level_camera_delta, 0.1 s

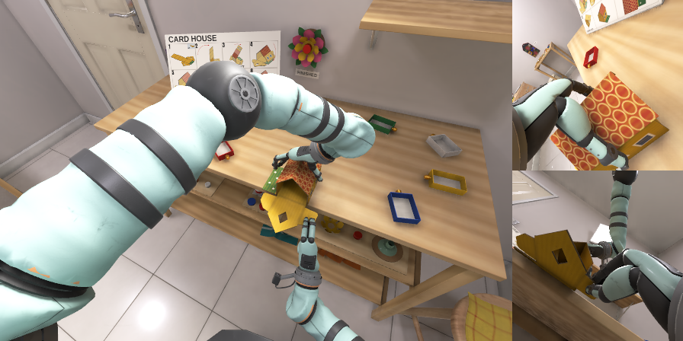R 106 546 288, 20 5 98, 1 -100 5, 0, tips 13 32 104, 17 42 105, 3 42 105. L 89 479 403, 0 100 0, 89 0 -45, 81, tips 12 21 97, 17 -98 100, 4 -101 98. Base. Camera 548, -4 75 65, 100 5 0

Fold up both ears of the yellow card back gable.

R500500500500500500500t503519492i500486493m501494497 L500473500500504500500t500500500i501497497m500500500 B500500500
